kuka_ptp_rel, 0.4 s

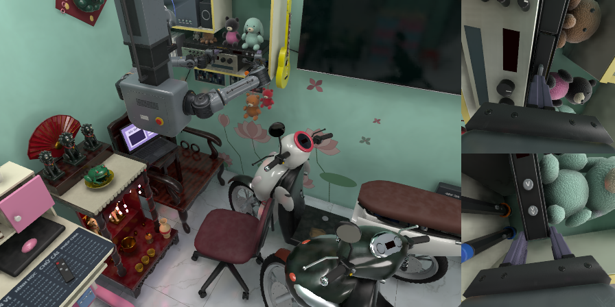R joints 109 40 -128 77 15 -18 -159, 820 -245 653, 96 28 0, 0 0 100, 45. L joints 94 24 -100 82 0 -57 9, 787 64 652, 100 -3 0, 0 0 100, 0. Torso joints 600. Base. Camera -1181 -1006 1500, 70 35 -62, 43 -90 -3

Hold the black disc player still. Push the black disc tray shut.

R: GRIP(63.5)
L: GRIP(0.3)
